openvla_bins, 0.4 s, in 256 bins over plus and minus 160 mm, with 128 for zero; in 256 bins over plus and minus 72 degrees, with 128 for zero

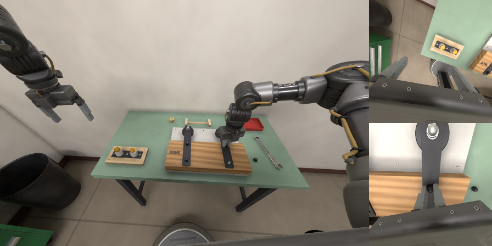R 214 108 631, 0 71 70, 98 -14 15, 16. L -416 -19 461, 0 71 70, 100 -5 5, 110. Base. Camera 1453, 0 -71 -70

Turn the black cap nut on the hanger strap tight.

128 128 128 129 129 129 63 128 128 128 128 128 128 255 128 128 128
